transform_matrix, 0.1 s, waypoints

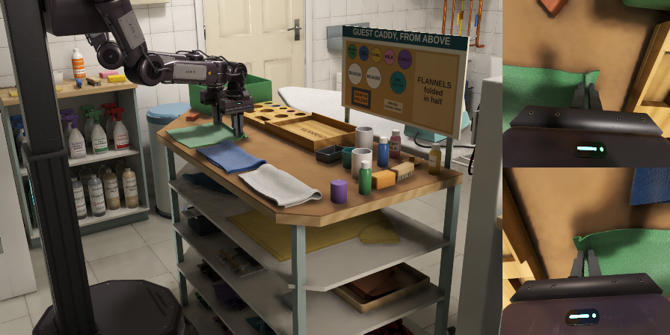R 515 -81 16, 0 0 -100, -100 -1 0, 8. L 520 98 16, 0 0 -100, 100 1 0, 7. Base. Camera -264 -1681 528, 43 84 -34, 88 -47 -4
right matrix: 0.009 -1.000 0.004 0.515 -1.000 -0.009 -0.003 -0.081 0.003 -0.004 -1.000 0.016; gripper: 0.008
left matrix: -0.010 1.000 0.004 0.520 1.000 0.010 -0.005 0.098 -0.005 0.004 -1.000 0.016; gripper: 0.007
base: 0.000 0.000 0.000

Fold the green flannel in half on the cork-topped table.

right matrix: 0.008 -1.000 0.000 0.511 -1.000 -0.008 -0.006 -0.081 0.006 0.000 -1.000 0.015; gripper: 0.003
left matrix: -0.009 1.000 -0.003 0.515 1.000 0.009 -0.004 0.098 -0.004 -0.003 -1.000 0.014; gripper: 0.008
